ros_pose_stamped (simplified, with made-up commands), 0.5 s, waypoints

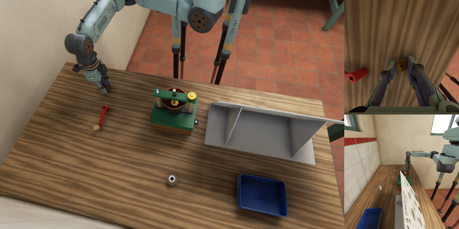R 490 -407 30, -1 0 -100, -99 -16 1, 28. Base. Camera 932 11 725, -45 -11 -89, -19 98 -2
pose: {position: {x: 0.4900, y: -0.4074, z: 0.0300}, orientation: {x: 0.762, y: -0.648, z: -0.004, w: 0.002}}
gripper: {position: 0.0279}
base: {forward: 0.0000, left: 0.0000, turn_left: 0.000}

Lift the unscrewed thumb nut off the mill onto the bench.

pose: {position: {x: 0.4911, y: -0.4068, z: 0.0264}, orientation: {x: 0.760, y: -0.650, z: 0.000, w: 0.001}}
gripper: {position: 0.0189}
base: {forward: -0.0001, left: -0.0001, turn_left: 0.000}
